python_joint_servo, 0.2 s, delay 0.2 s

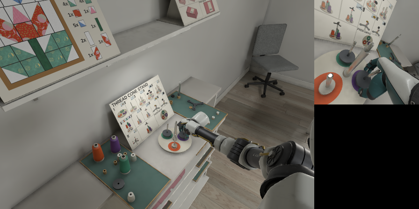R joints 16 40 51 26 -39 28, 438 -649 40, 5 3 -100, 72 -69 2, 53, tips 15 11 124, 24 80 126, 6 79 125, -10 42 56, -22 42 51. Torso joints 458. Base. Camera 146 213 941, 39 -69 -61, -87 -49 1
arm.servo_j([0.284, 0.705, 0.891, 0.447, -0.688, 0.487])
arm.gripper.move(0.053)
arm.move_thumb(0.015, 0.011, 0.124)
arm.move_index(0.024, 0.080, 0.126)
arm.move_middle(0.006, 0.079, 0.125)
arm.move_ring(-0.010, 0.042, 0.056)
arm.move_little(-0.022, 0.042, 0.051)
torso.move(0.458)
base.move(0.000, 0.000, 0.000)

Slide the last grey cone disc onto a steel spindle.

arm.servo_j([0.285, 0.705, 0.889, 0.448, -0.687, 0.485])
arm.gripper.move(0.068)
arm.move_thumb(0.015, 0.005, 0.124)
arm.move_index(0.024, 0.089, 0.126)
arm.move_middle(0.006, 0.088, 0.125)
arm.move_ring(-0.010, 0.041, 0.062)
arm.move_little(-0.022, 0.040, 0.055)
